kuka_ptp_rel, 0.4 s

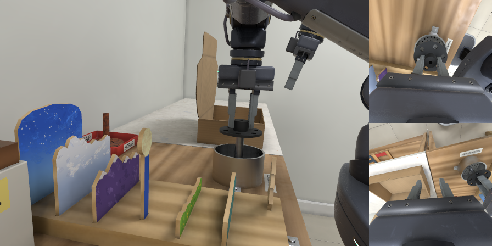R joints 34 -31 13 129 -8 58 -16, 264 -320 207, 29 -3 -96, 10 99 0, 46. L joints -13 63 63 87 -60 87 -173, 373 -121 129, 0 0 -100, -98 -18 0, 30. Torso joints 450. Base. Camera 338 478 246, 26 -94 -21, -96 -27 4

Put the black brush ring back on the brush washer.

L: PTP_REL {A1 0.12, A2 -0.02, A3 0.11, A4 0.16, A5 -0.27, A6 -0.32, A7 -0.27}
L: GRIP(44.2)
